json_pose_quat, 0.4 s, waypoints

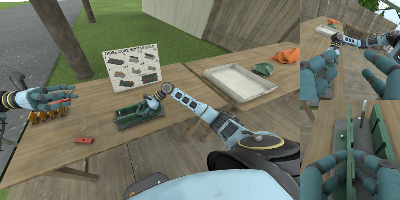R 473 -103 51, 0 75 -67, 100 0 0, 5, tips 19 -10 131, 19 11 131, -19 11 131, -19 -10 130. L 468 155 303, -16 -99 -7, -92 12 37, 44, tips 19 30 131, 19 -30 131, -19 -30 131, -19 30 131. Base. Camera 126 -28 562, 62 -24 -75, -36 -93 0
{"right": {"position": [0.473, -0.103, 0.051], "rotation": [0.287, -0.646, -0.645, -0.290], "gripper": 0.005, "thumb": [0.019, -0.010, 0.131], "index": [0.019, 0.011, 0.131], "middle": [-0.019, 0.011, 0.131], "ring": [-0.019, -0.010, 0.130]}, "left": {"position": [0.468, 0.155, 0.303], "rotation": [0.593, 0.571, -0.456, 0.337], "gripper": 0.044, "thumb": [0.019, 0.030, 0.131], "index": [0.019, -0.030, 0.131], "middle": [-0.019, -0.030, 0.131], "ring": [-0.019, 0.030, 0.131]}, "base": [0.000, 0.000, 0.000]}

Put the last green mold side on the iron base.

{"right": {"position": [0.473, -0.102, 0.051], "gripper": 0.007, "thumb": [0.019, -0.012, 0.131], "index": [0.019, 0.013, 0.131], "middle": [-0.019, 0.014, 0.131], "ring": [-0.019, -0.012, 0.130]}, "left": {"position": [0.467, 0.155, 0.303], "rotation": [0.593, 0.571, -0.457, 0.337], "gripper": 0.030, "thumb": [0.019, 0.026, 0.130], "index": [0.019, -0.025, 0.130], "middle": [-0.019, -0.025, 0.130], "ring": [-0.019, 0.025, 0.130]}}
